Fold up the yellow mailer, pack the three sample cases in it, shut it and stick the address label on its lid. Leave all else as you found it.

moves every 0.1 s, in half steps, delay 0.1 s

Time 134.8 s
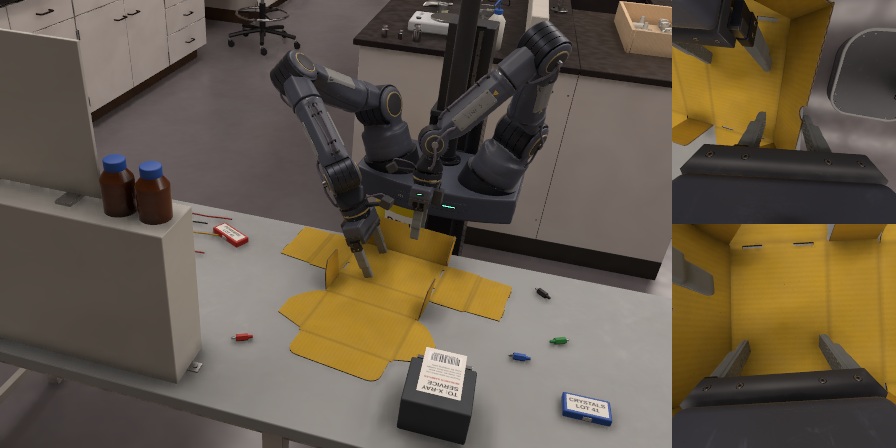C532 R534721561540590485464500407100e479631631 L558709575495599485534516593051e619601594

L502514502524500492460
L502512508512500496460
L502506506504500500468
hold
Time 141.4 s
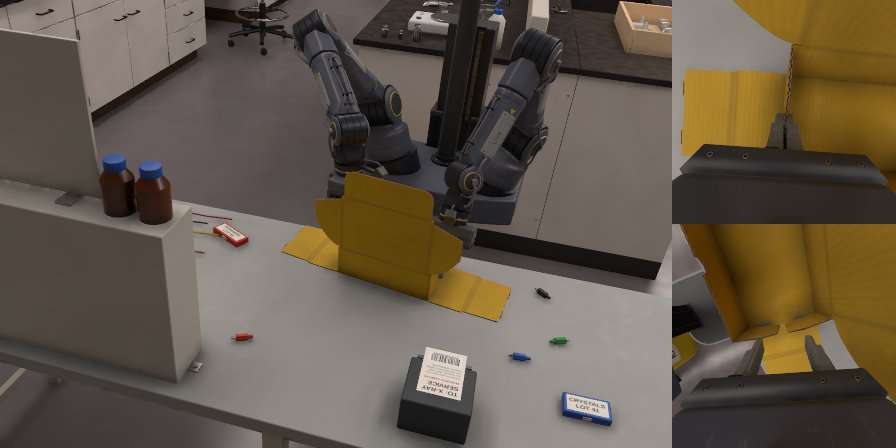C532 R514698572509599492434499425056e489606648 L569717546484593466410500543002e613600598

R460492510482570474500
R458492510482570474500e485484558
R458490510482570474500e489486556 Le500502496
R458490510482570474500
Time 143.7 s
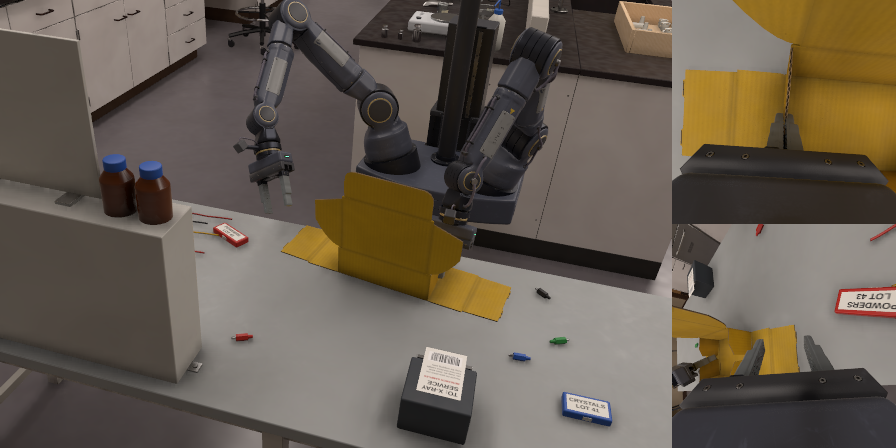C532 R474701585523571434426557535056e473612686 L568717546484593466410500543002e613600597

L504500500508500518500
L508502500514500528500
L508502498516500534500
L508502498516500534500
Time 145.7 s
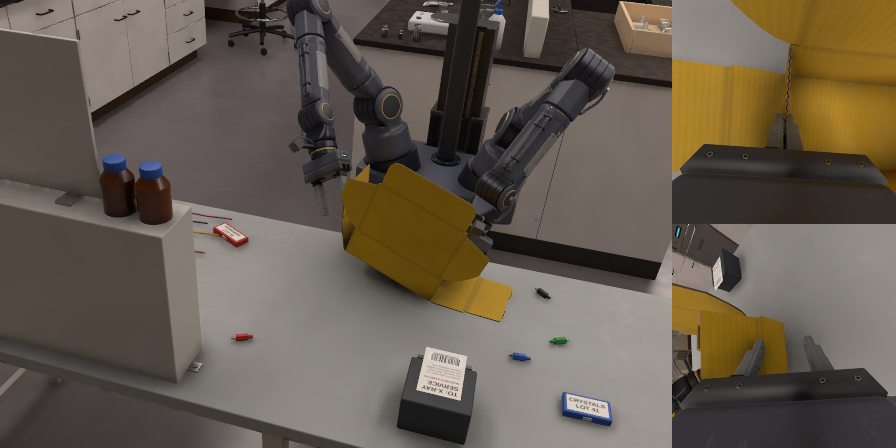C532 R511689566525570433427559535056e488600666 L570717545459589478414470541002e637606587

R532520488506500514500 L498502504490500476500
R526536490510498520500 L498502504490500476500
R528542490512498524504 L498502504490500476500
R530552490512498526500 L496502504488500474500
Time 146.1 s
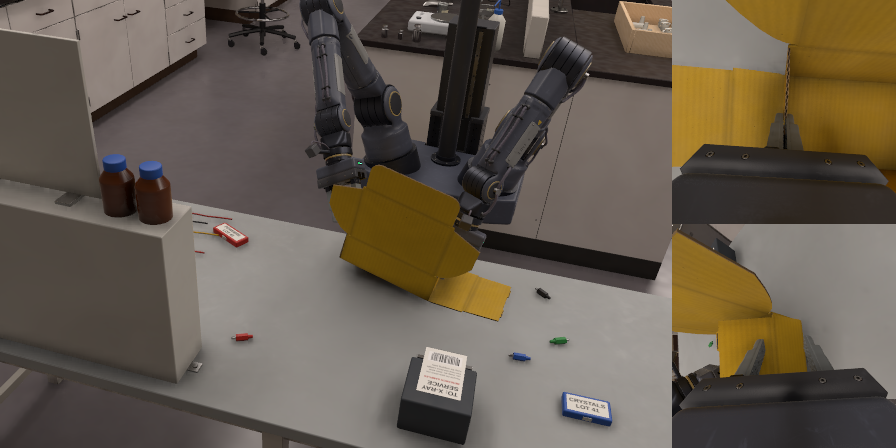C532 R517694563517576437421549538056e500596655 L569717546471592472411485542002e623601593

R526558492512498528509 L494502504490500476500
R522554494514500528500 L496502504494500486500
R518538494514500528504 L498502504498500496500
R510528498514500528500
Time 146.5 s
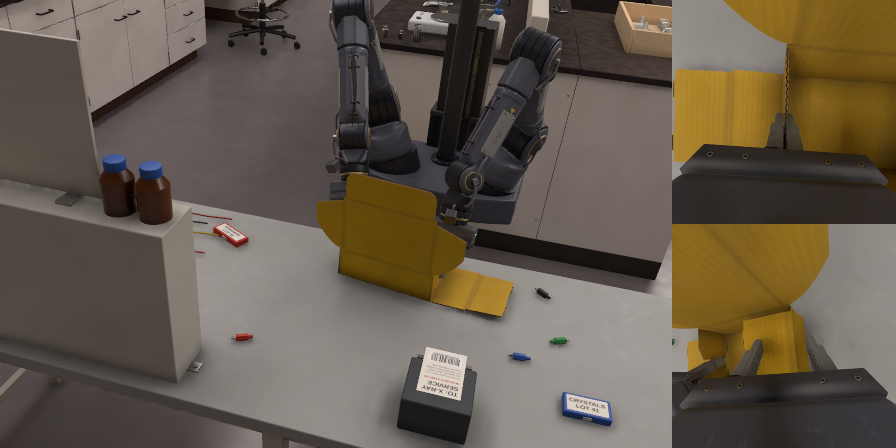C532 R521705562502583444414530541065e522594641 L569717546484593466410500543002e613600598

R500526502514500528487
R494526504514500528500
R494526504512500526490
R492524506510500518500
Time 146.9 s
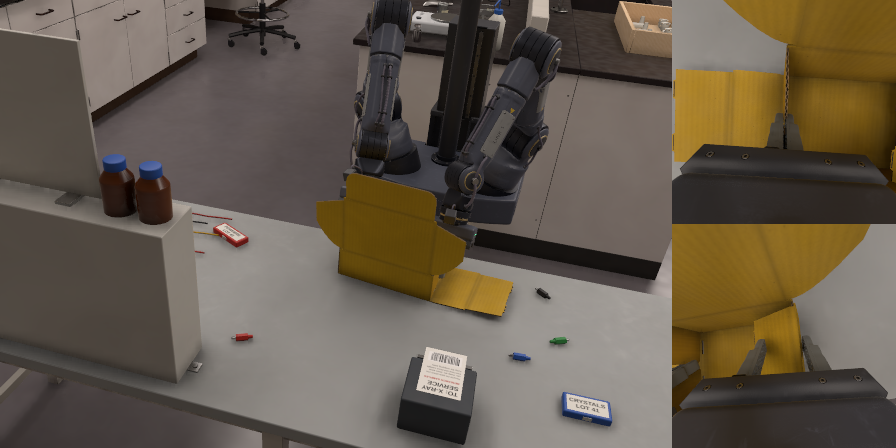C532 R521709561485586452410509543046e543597635 L569717546484593466409500543002e613600598

R494526508506500512495
R490528508504500506500
R494530506502500502496
R494524506
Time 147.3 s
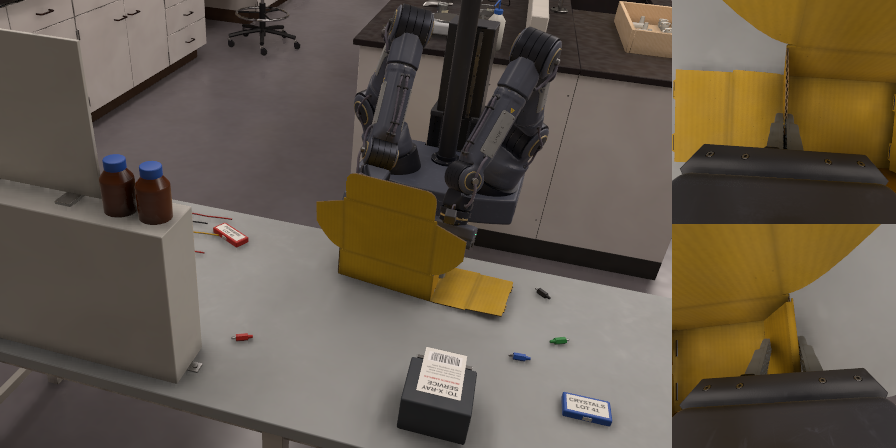C532 R520714562478587455410500543034e548600631 L569717546484593466409500542002e613600598

R494516506500500500482
R486510510
R484506510
R484506510
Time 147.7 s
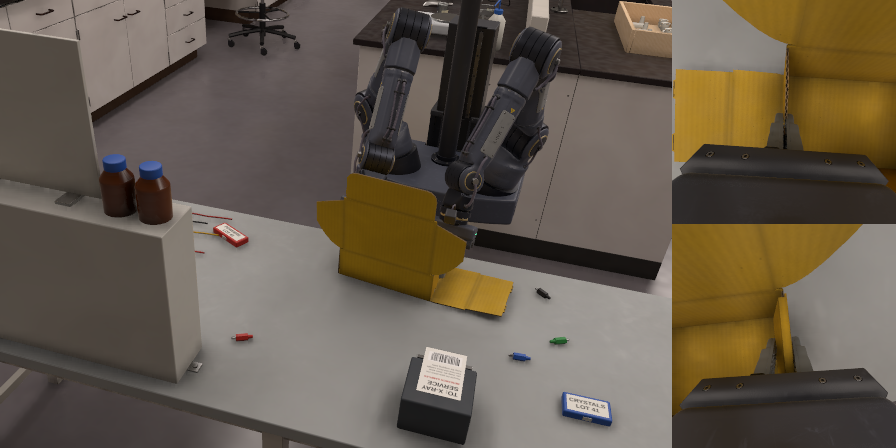C532 R518716563480586453409501542019e545600631 L569717546484593466410500543002e613600598

R488508508504502502500
hold
R492506506504502502491
hold
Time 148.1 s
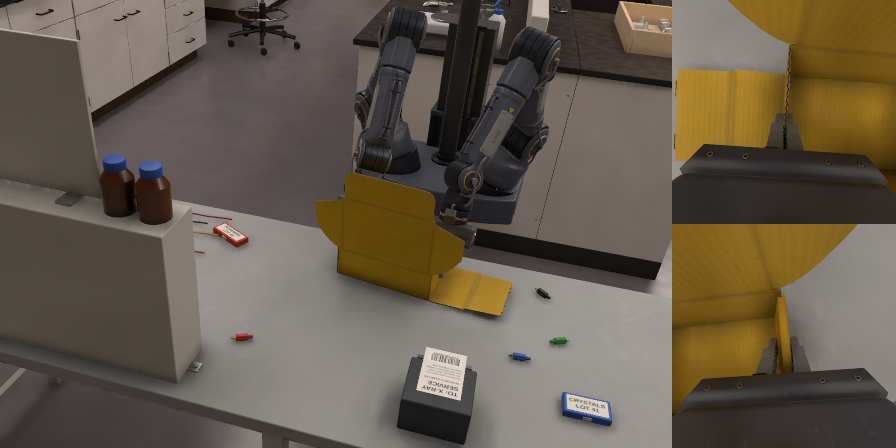C532 R517716563480586454409502542018e544600631 L569717546484593466409500542002e612600598

hold
R494506504
R498508502
R500514502
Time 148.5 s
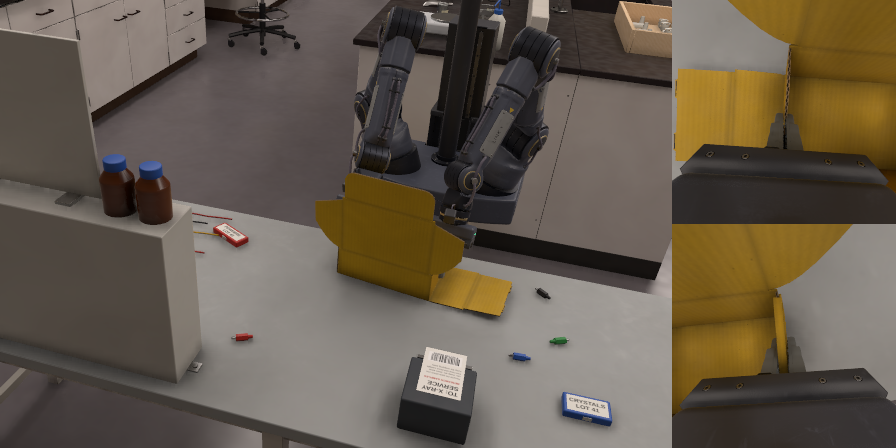C532 R517716564480587454409501542010e544600631 L569717546484593466409500542002e612600598

R498524502
R498530502
R498530502
R500528502
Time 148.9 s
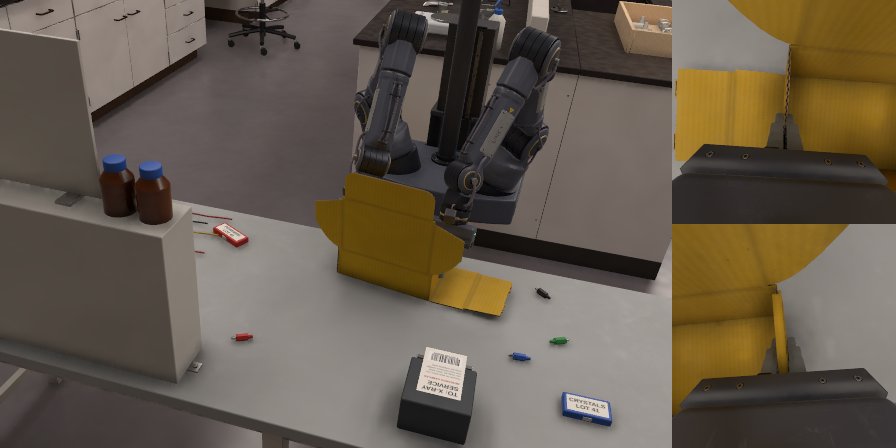C532 R517719564479587455409501542010e544602628 L569717546484593466409500542002e612600598

R498532502500502502503
hold
R498526500
R498512500
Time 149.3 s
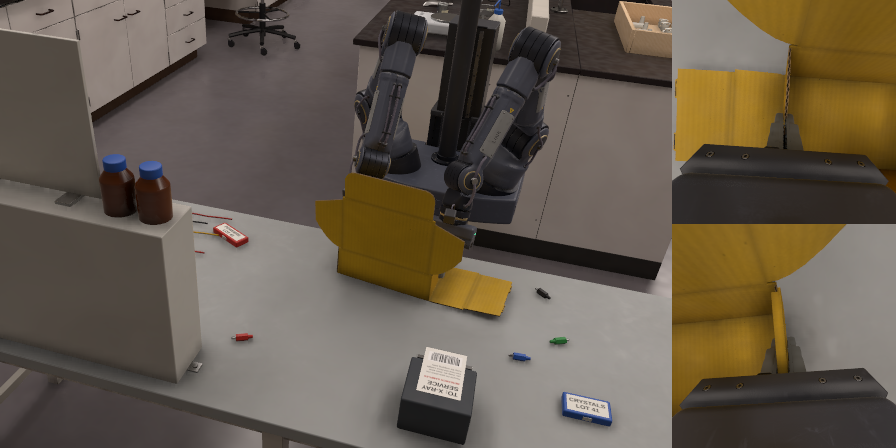C532 R517720564480588456409500542013e544602628 L569717546484593466409500542002e612600598

R498494500496502502487
R498492498
R498492498
R500496500496500502500
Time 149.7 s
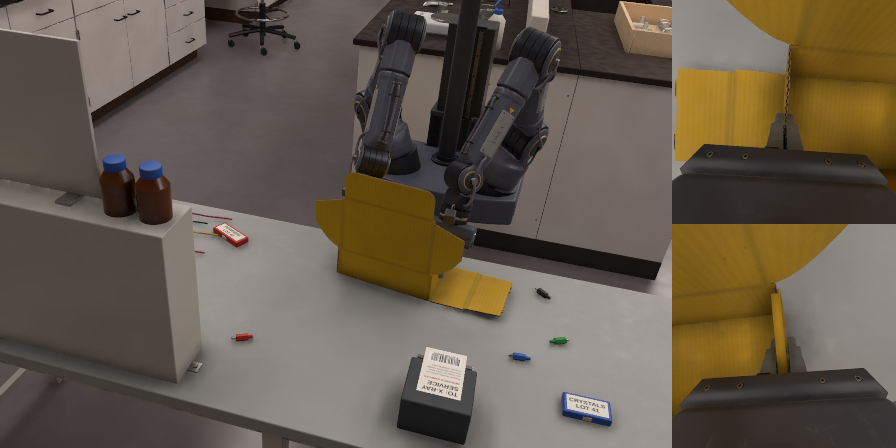C532 R517719564480588457409500542009e544601629 L569717546484593466409500542002e613600598

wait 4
R498498500
hold
hold
L498502498500500500528
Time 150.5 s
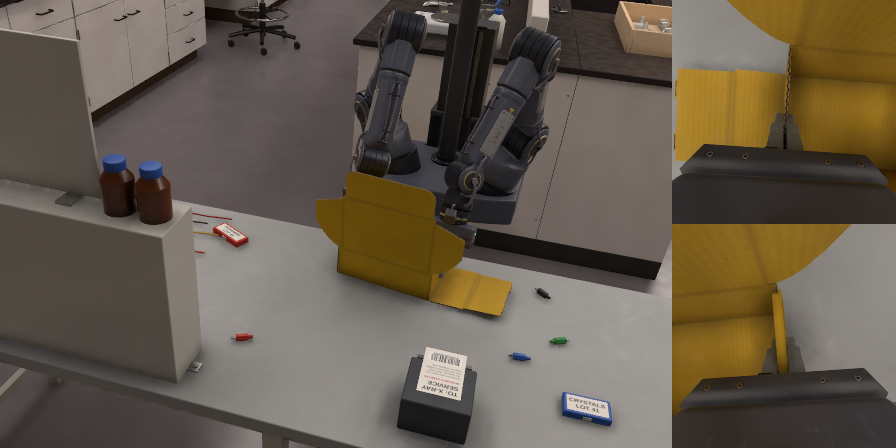C532 R517719564480588456409500542009e544601629 L569717546484593466409500542002e612600598

L496502494
R498498500
L502494502500500500538
R500498500 L510450518e544476520
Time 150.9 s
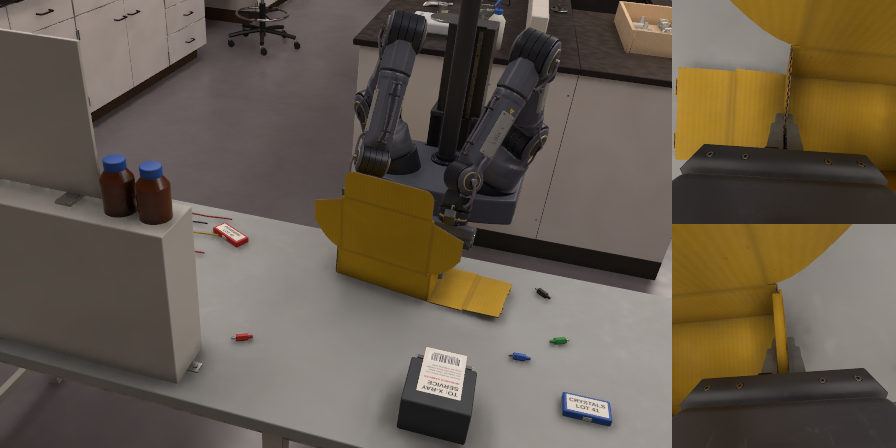C532 R516718564479587456410500543009e544601629 L568717545484593466409500542013e613600598

L520402530500500502540
L544394506500500514528
L564418471504500528500
L577450437506498536500e622508499
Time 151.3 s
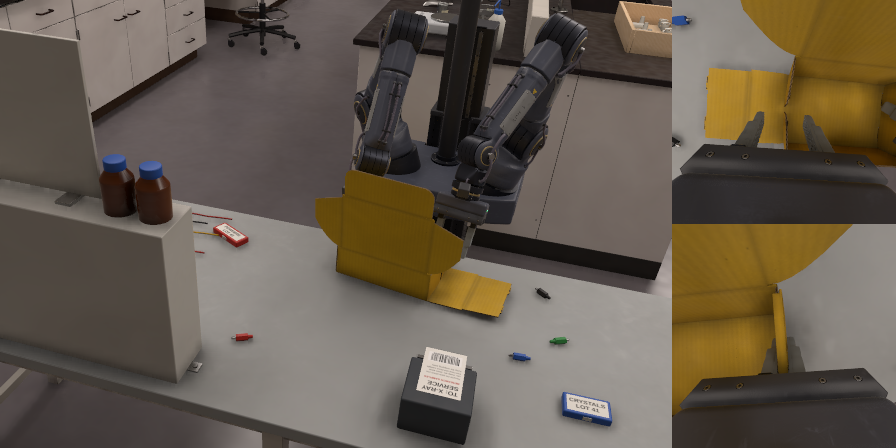C532 R516718564479587455410500543009e545601629 L574700547478592466410494542056e627594604

L577470421504496540500e602522485
R498500502496500496500 L577490421504498540500e590536473
R498500504492500488500 L585500425506498540500e586546469
R496500504490500478500 L591512433510498540500e584558463
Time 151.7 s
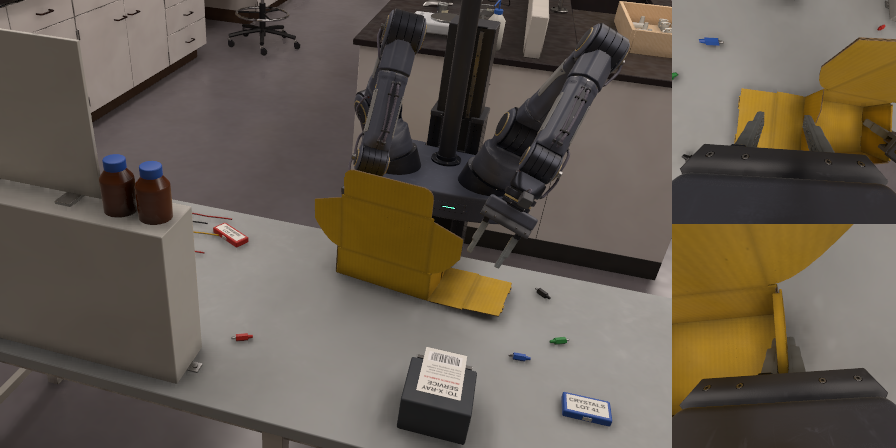C532 R516718564481587454410502543009e543601629 L590695531454583469414467540056e650597602

R496502504486500472500 L599526441514498540500e588572459
R494500504482500468500 L588530455514500534500e576570465
R496500504482500468500 L550518478506500518500
R494498504484500472500 L504504502
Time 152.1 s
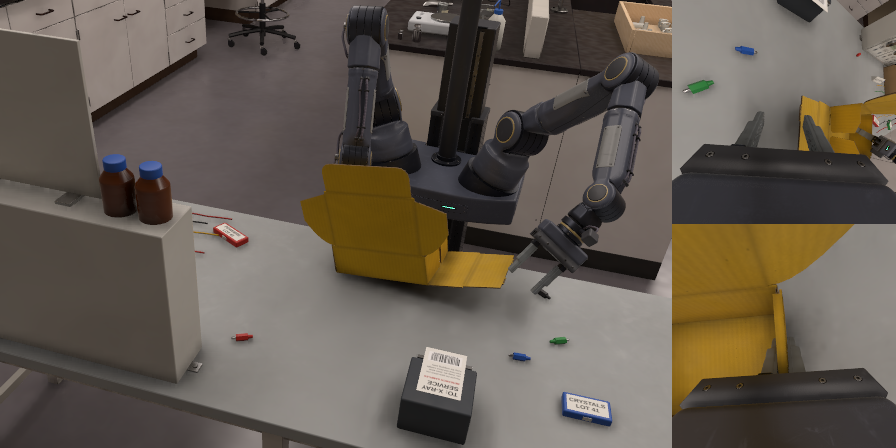C532 R515719564500584446413527542009e514601634 L609700520434571476426443535056e669612594

R496498502490500486500 L464496520500500500500
L448486528
L446460528
L452442526
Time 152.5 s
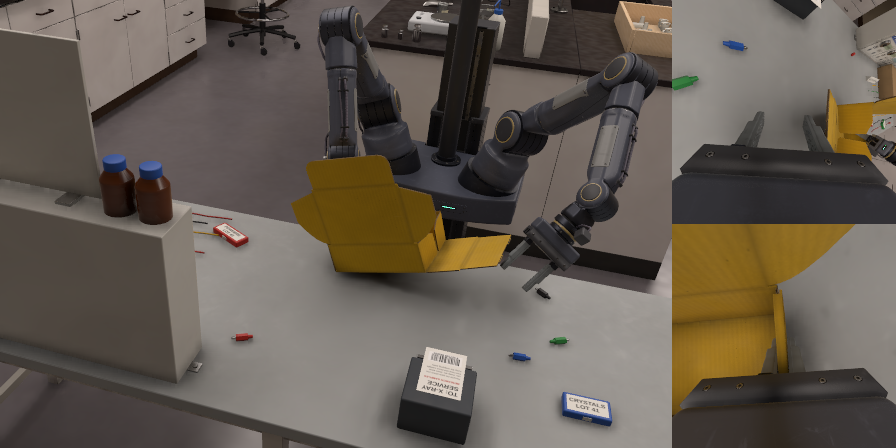C532 R515718564506582443415534540009e506602637 L601697524434571476426443535056e666609596

L450438526
L444452529
L436468531
L432486535
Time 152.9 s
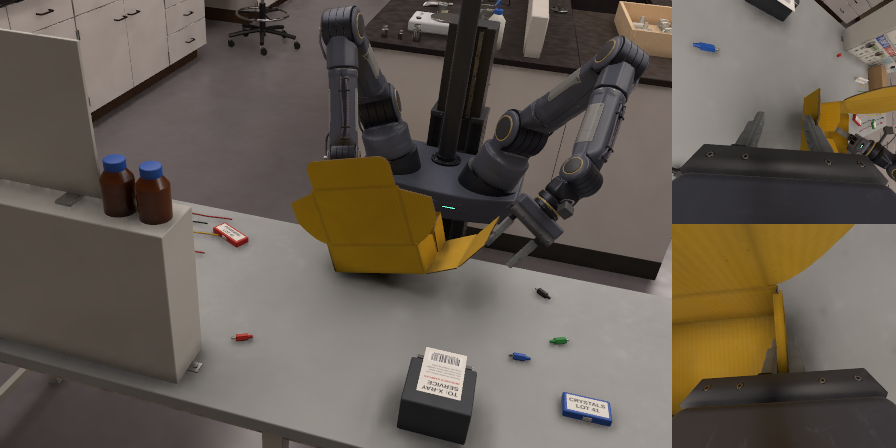C532 R514719565504583444415532541009e507602636 L590686529434571476426443534055e661602601

R504498498 L428504537
L434514533
R502498500498500502500 L442522531500500502500
R502498500500500506500 L446518530
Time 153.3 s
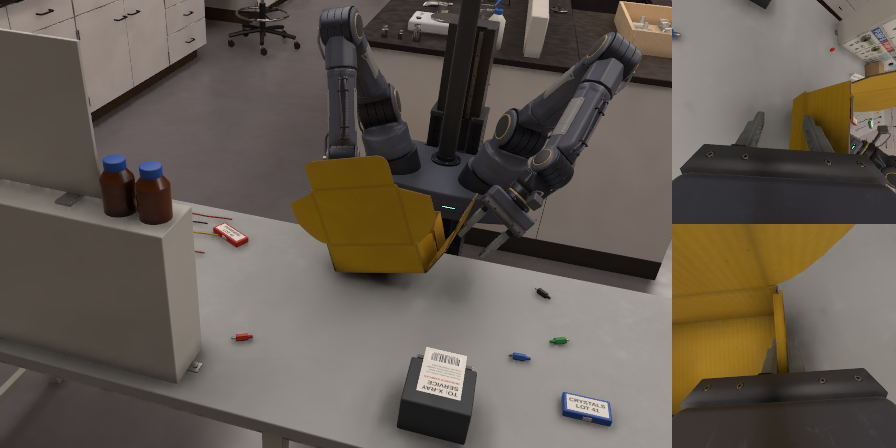C532 R515718564505582443415534541009e507602637 L576689535433571476426442535056e656602599

R504500500504500512500 L450502526500500502500
R504500498506500516500 L452496524498502498500
R502500500508500520500 L464508518496502490500
R502500500510500524500 L474526514492500484500
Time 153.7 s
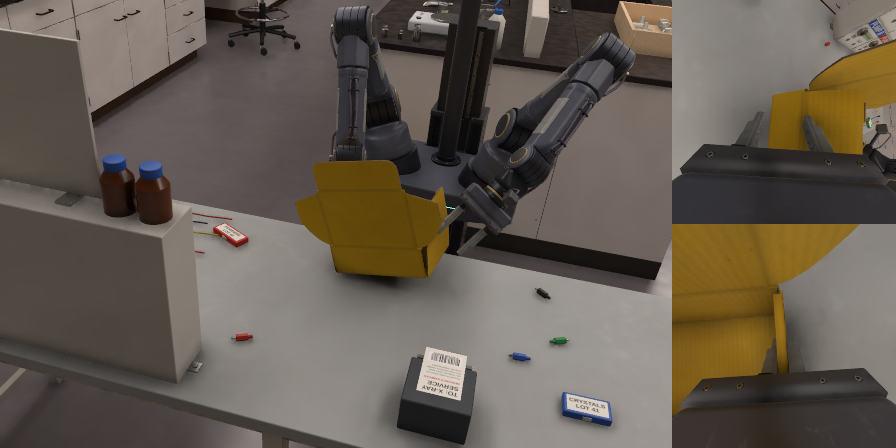C532 R515719564497585447412524542009e518600633 L567690540435572476425444536056e651601598

R504500500510500526500 L476540514490500478500
R504498498510498528500 L474546516488500476505
R506498498510498528500 L472556518488500474500
R506498496506498520500 L478560514488500472510
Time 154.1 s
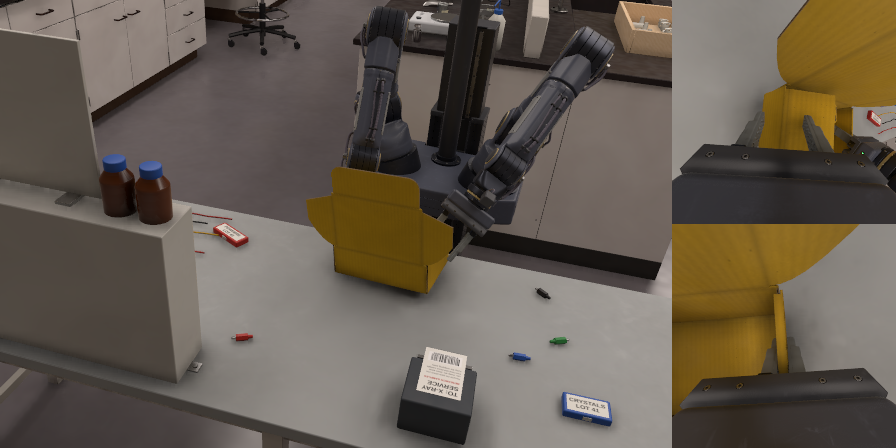C532 R516719564483587454410504543009e539600630 L563699542447579469417460539056e636598598

R504498498502500510500 L482548512488500472500
R502498498 L488534508488500472504
L496526504486500472500
L504524500486500472487
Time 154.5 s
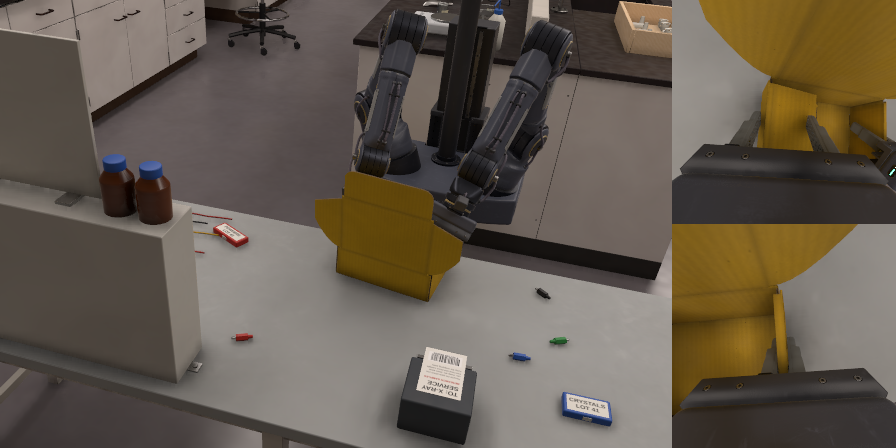C532 R516719564479587456410500543009e544601629 L560707543463585462411480542060e614596603

L506524500488500474500
L506526500490500478489
L510526496492500484500
L506526498496500490496
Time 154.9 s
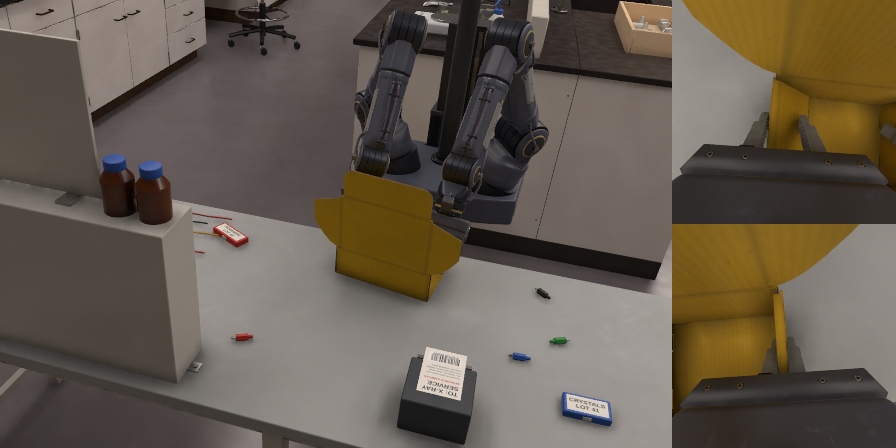C532 R516719564479587456410500543009e544601629 L562711542476586455410497543043e601597609

L508528498
L506528500502500498495
L508524500502500500500
L508516498502500500481
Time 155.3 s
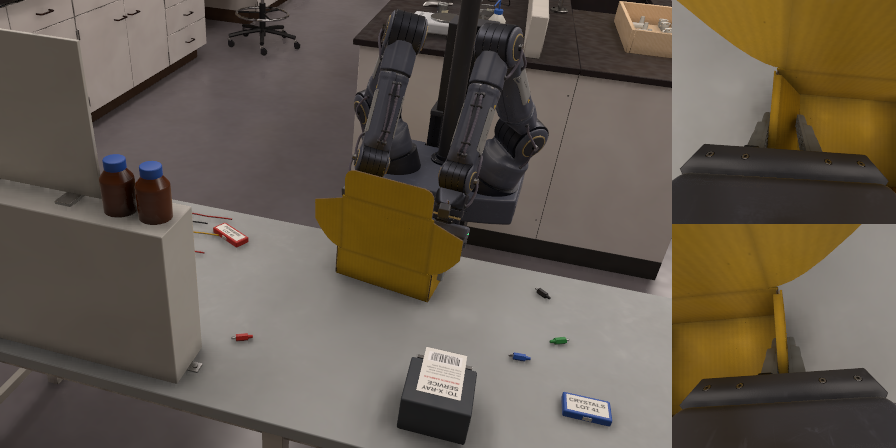C532 R516719564479587456410500543009e544601629 L563716542479587454410501543034e595600608

L518508494
L518506494500500500490
L516506496500500498490
L510512498500500496490
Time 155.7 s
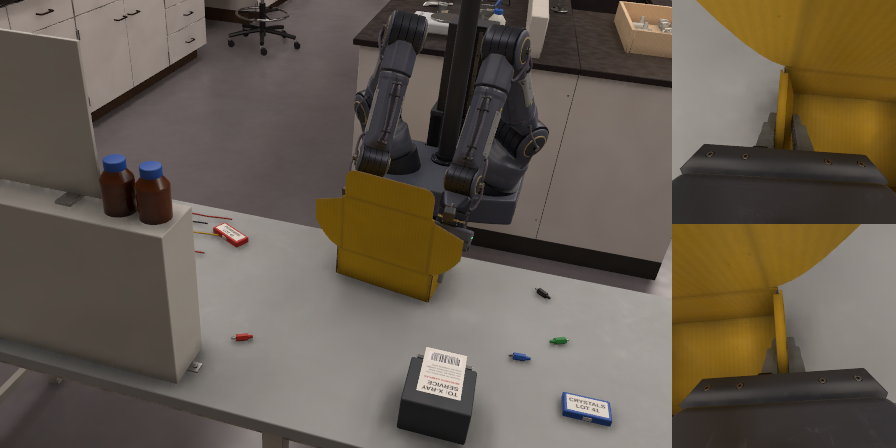C532 R516719564479587456410500543009e544601629 L565716541477586455410498543020e599600606

L508520500500500496490
L508530500
L504538502
L504538502500500494496
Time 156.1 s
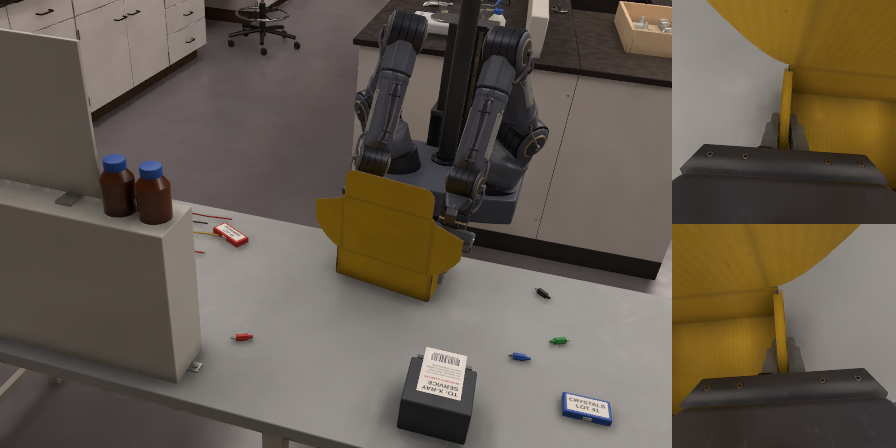C532 R516719564479587456410500543009e544601629 L565718540477586454410499543012e598601604

L504536502502500496497
R500498500498500500521 L504536502
L504536502
hold
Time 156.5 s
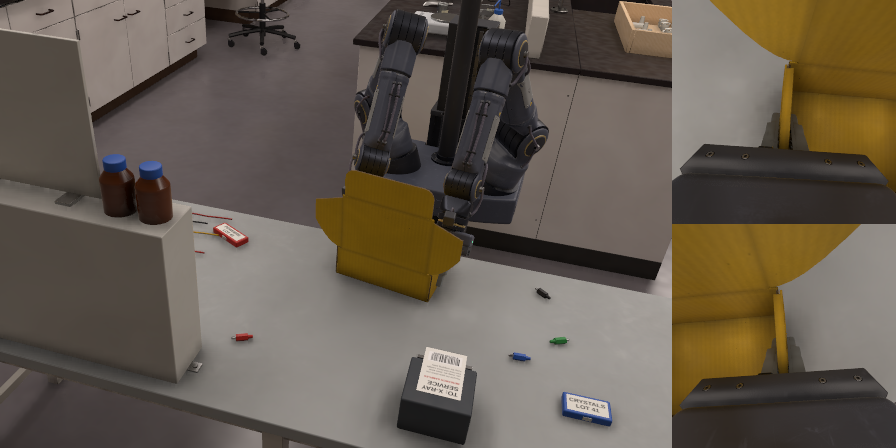C532 R516718564479587455410500543015e544601629 L565719540478586454410500543012e597602604

hold
hold
hold
L504522502500498498518
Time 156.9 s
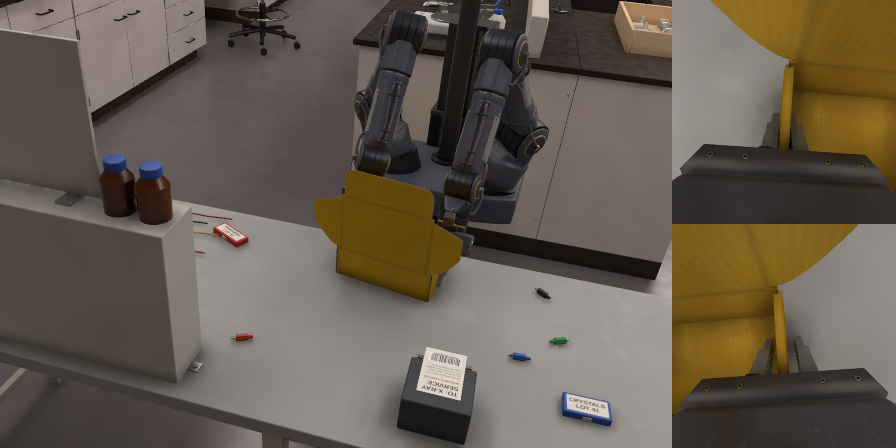C532 R516718564479587455410501543030e544601629 L565719540478587455410500543012e597602604

L504502502
L502488500
L500488498494500502500
hold
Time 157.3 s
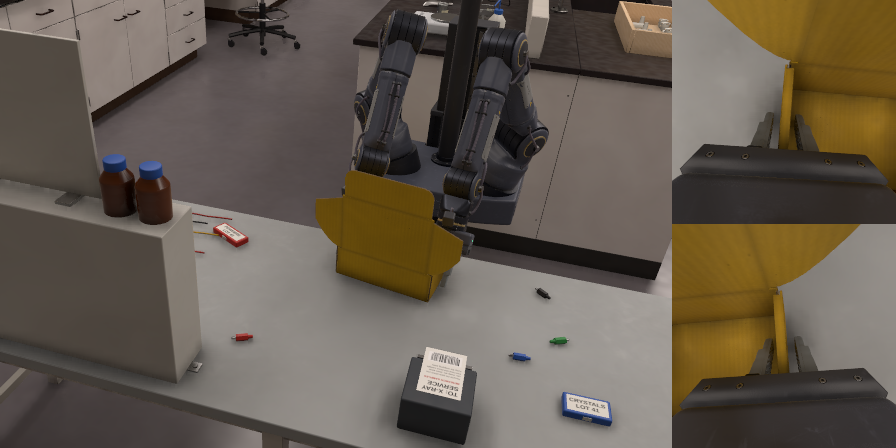C532 R516718564479587455410501543030e544601629 L566718540479587456410500543030e597601605

hold
hold
hold
R500494500500500502486 L498496500500500500486
R498490498500500500477 L496494498500500500477
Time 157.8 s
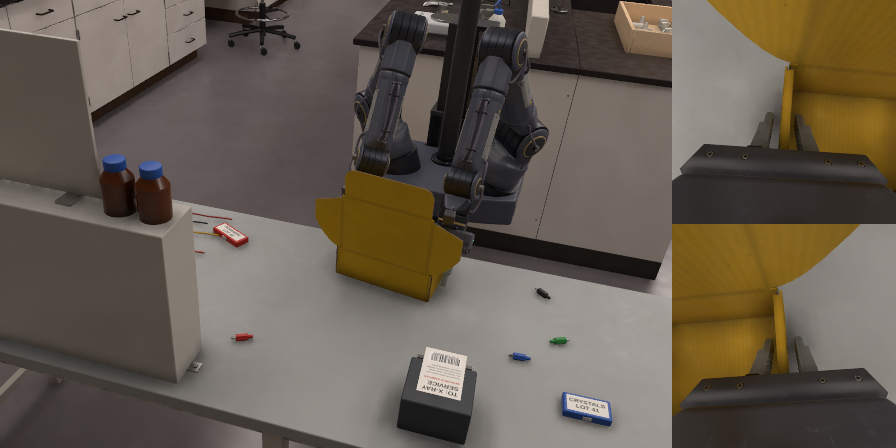C532 R516718564479587455410500543030e545601629 L566718540479587455410500543030e597601606

R498492498500500500500
R498496500
hold
hold
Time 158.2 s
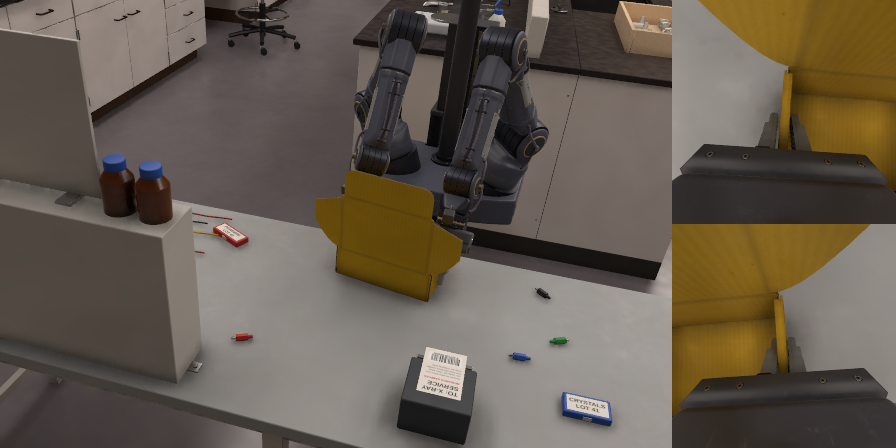C532 R515717563479587455410500543009e544601630 L565717540479587455410500543009e597601606

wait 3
R500500502 L500500502
R500508502 L500508502
R502518502 L500518502
R502526502 L500526502
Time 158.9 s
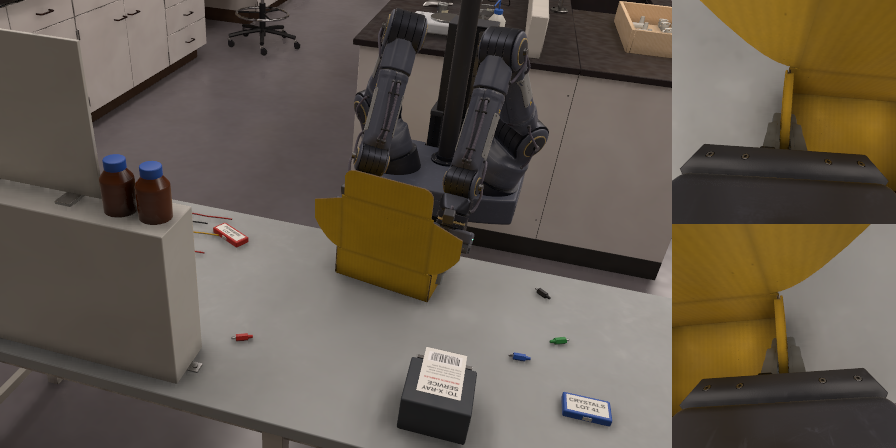C532 R515717563479587455410500543009e544601629 L565717540479587455410500543009e597601605

R502534502 L500536502
R502540502 L500542502
R502542502502500500503 L500542502502500500503
R500538502 L500538502
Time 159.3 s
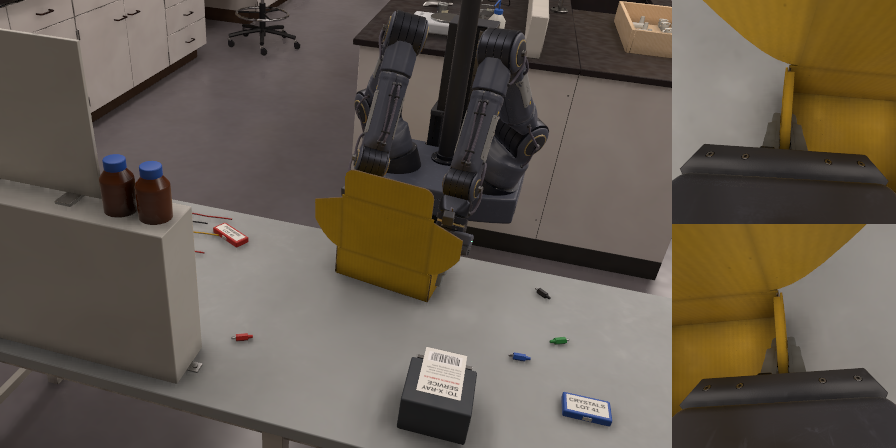C532 R516719563479587455410500543009e544602627 L565719540479586454410501543010e596602604

R500532502500500500520 L500534502502500500520
R500512500 L500514502
R500492500 L500490498
R498484498 L500484496
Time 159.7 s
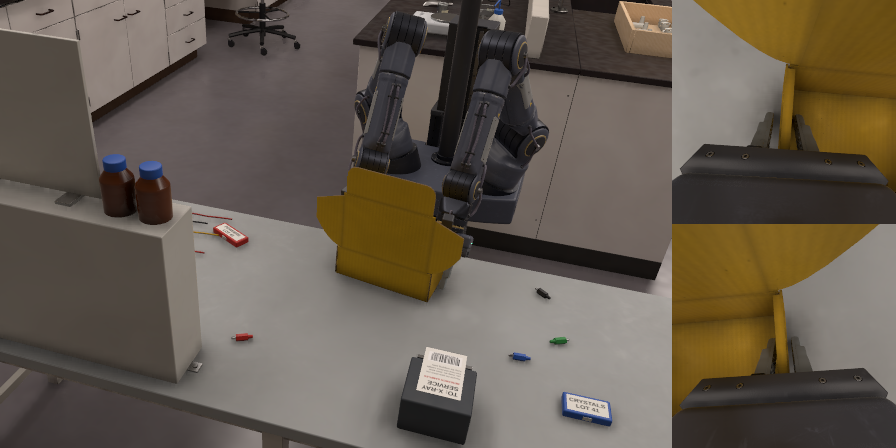C532 R516720564480588457410500543028e543602628 L565720540480588457410500543030e597603604

hold
hold
hold
hold
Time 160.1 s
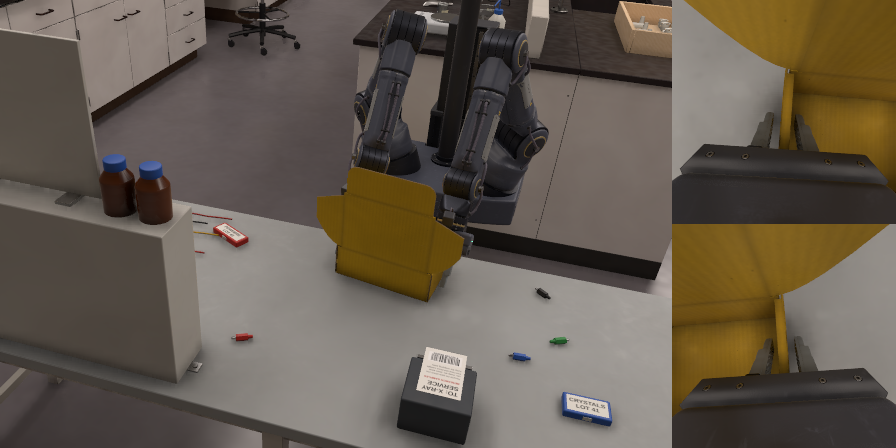C532 R516718563479587455410500543030e544601629 L565718540479587455410500543030e597601605

hold
R502470504 L502468504
R504436508504500498500 L504436508504500498500
R514402528518500490500e457446578 L512402528518500492500
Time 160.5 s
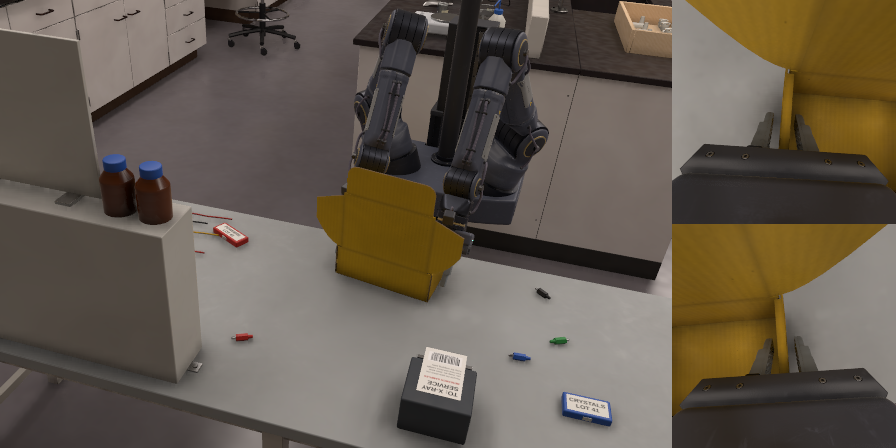C532 R516714563479587455410500543030e544598634 L565714540479587455410500543030e600598609

R512392550530502486540e437446589 L526394546530500486540
R473412566524508488540e437458583 L560412553530500490540
R427446573510514494540 L592444549526498500540
R395478571504516498540 L610466545522498506540
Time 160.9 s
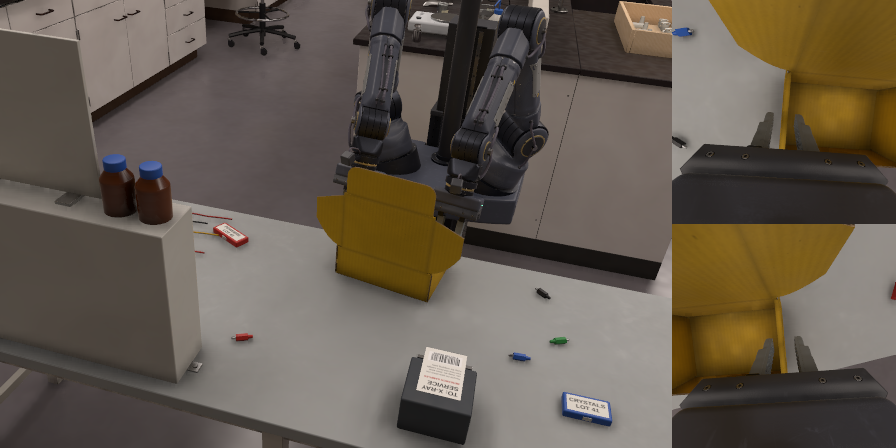C532 R513695574485594469411500546042e532588652 L574695549484595472410498543030e617589618

R385490565502518500537 L612472545520498506540
R379496561502520500500 L612472545520498506532
R377498561500520500500 L610472545520498506500
R377500559500518500500 L602474541518498506500
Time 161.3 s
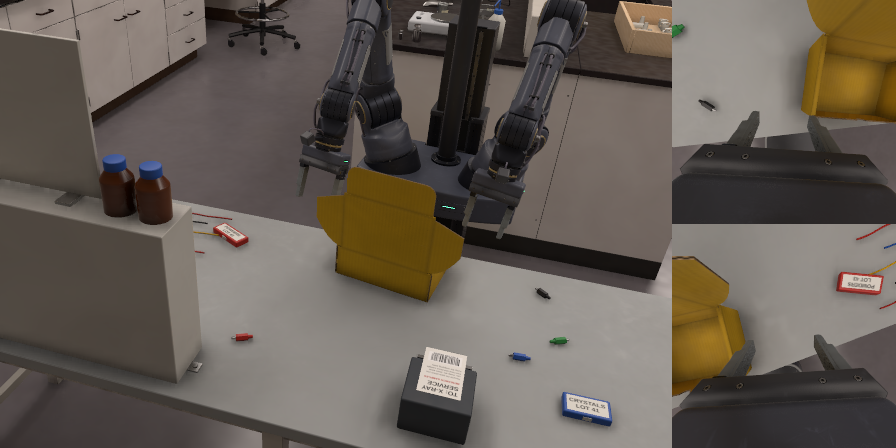C532 R489693587482594473418501557086e521587659 L597689557479597485409487540080e640586624

R379500557500518500500 L586478535514498506500
R379500555502518500500 L560484525510500504500
R375500557502520500500 L536490516506500502500
R379500555500520500500 L514496508
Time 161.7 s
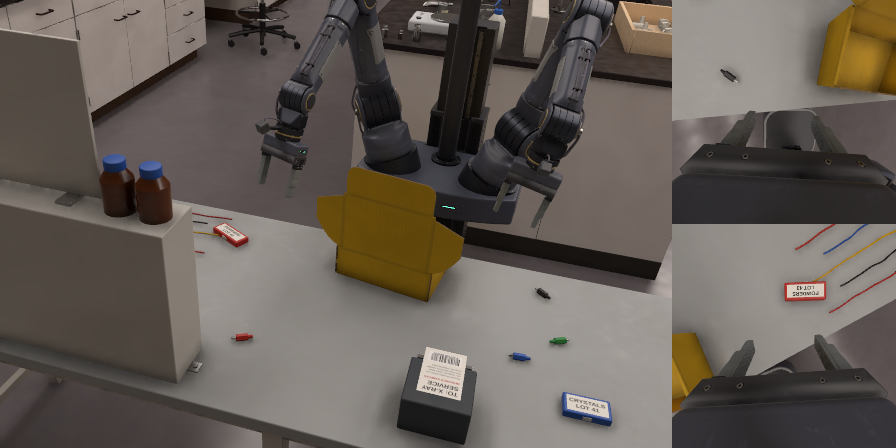C532 R464693598479595476426501567086e511589662 L612685564475597494410480538080e651587630

R379498555500518500500 L504498504502500498500
R377498557500518502500 L502500502
R379500555502518500500 L500500500
R379500557502520500500
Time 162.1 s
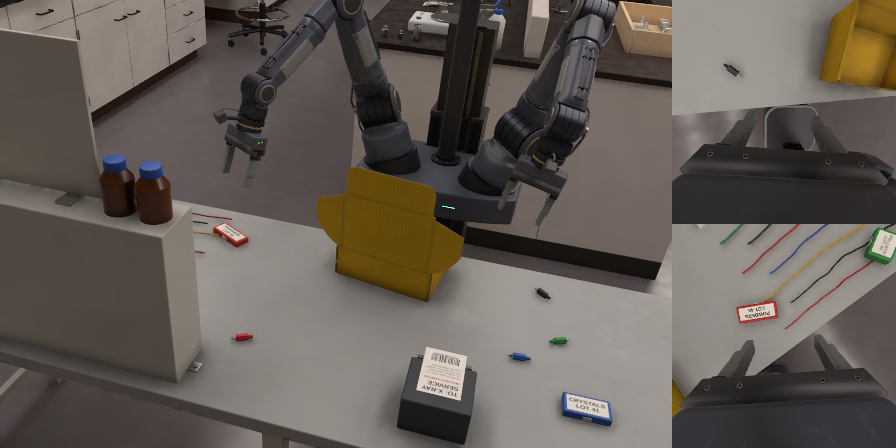C532 R439693610476595479436500577086e502593661 L613685564476597495410480538080e651587630

R377498557500520500500
R381498555500518502500
R381498555500518502500
R377500557500518500500e436554475
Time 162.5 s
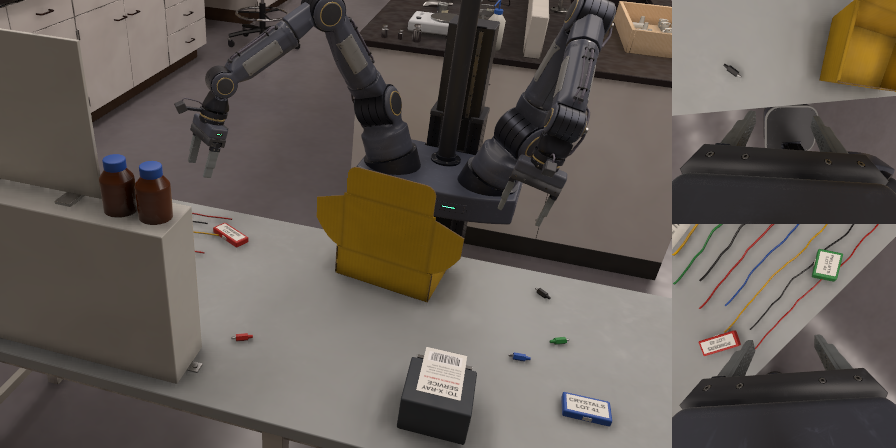C532 R413693621474595483447500585086e491601657 L613685564476597495410480538080e650587630

R381500557500518500500e432562479
R392500551500518500500
R408500545500516502500
R440500531500510502500
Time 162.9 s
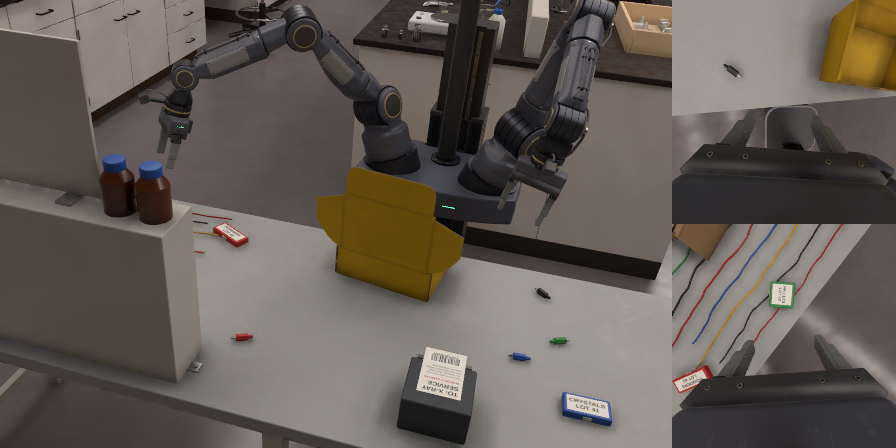C532 R390694632473595487458500591086e477614654 L613685564476597495410480538080e651587630

R466498520
R486496508500502502500
hold
hold
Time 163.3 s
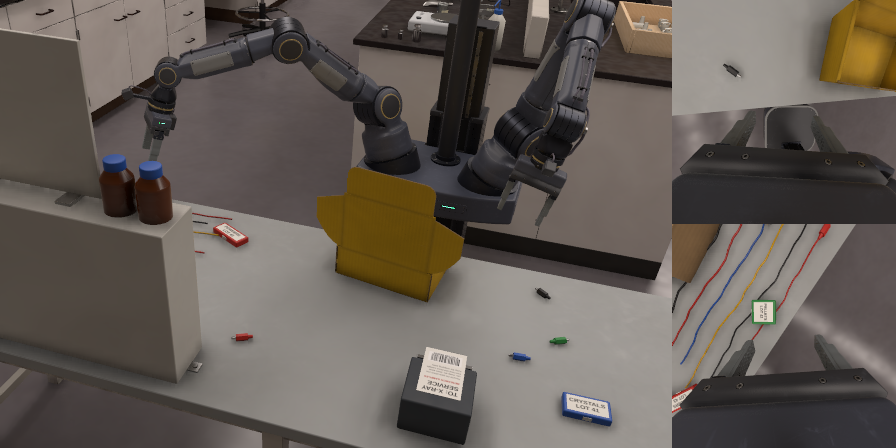C532 R383694636472595488461500592086e474617655 L613685564476597495410480538080e650587630

R504498500500500500500
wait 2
L504500500
R504496502
hold
